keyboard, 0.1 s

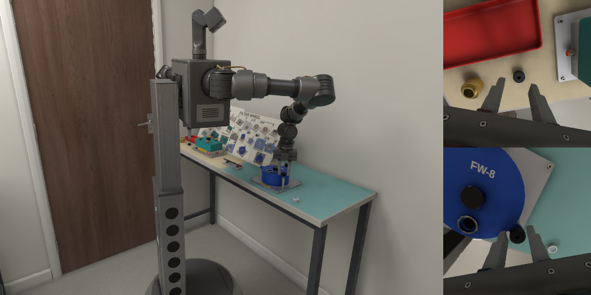R 311 546 1322, 0 100 0, 96 0 -29, 32. L -226 573 2043, 0 100 1, 19 1 -98, 39. Base. Camera 639, 0 30 95, 100 -1 0

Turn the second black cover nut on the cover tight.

R> q12
